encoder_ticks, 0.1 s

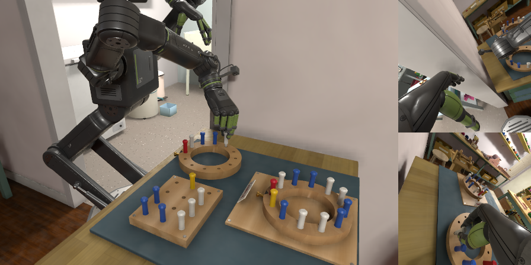R joints -50 141 46 117 74 -79 119, 480 -255 76, 2 -3 -100, 70 -71 4, 2, tips 15 34 124, 16 56 125, 6 45 63, -10 42 56, -22 42 51. L joints 140 18 -79 114 108 -98 98, 295 -4 309, 0 0 -100, -100 0 0, 96, tips 15 12 123, 21 -106 124, 4 -106 125, -13 -107 122, -28 -104 102. Torso joints 282. Camera 599 -1012 441, -24 87 -43, 96 26 0
1473,3655,2568,3378,2886,1146,3401,2,15,34,124,16,56,125,6,45,63,-10,42,56,-22,42,51,3642,2258,1144,3343,3271,932,3160,96,15,12,123,21,-106,124,4,-106,125,-13,-107,122,-28,-104,102,282

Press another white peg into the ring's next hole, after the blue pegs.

1468,3656,2566,3377,2880,1149,3405,0,16,41,122,17,49,123,6,45,63,-10,42,56,-22,42,51,3642,2258,1144,3342,3271,932,3160,96,15,12,123,21,-106,124,4,-106,125,-13,-107,122,-28,-104,102,282
